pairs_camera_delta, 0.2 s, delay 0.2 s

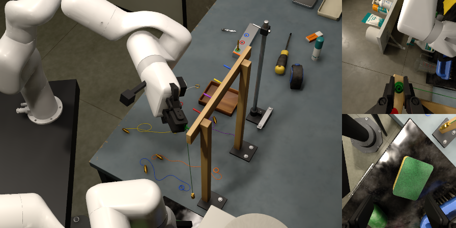R -29 306 1165, 10 54 84, 98 -18 0, 89. L 13 13 1080, 34 74 -59, -22 67 71, 16. Camera 2092, -6 -58 -81

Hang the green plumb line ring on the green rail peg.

R: position x=+0 y=+0 z=+0 | L: position x=+6 y=+3 z=+0 rotation rx=+0.0 ry=+0.0 rz=-0.1 grip=-5
